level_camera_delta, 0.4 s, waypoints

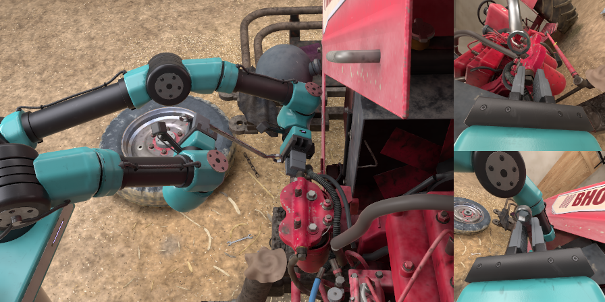R -139 878 889, 9 2 100, 64 -76 -4, 12. L 81 1069 900, -8 0 -100, -38 92 3, 18. Camera 1972, -6 74 67, 100 9 0

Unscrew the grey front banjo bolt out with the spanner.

R500500500500500500488 L506494497506500572482
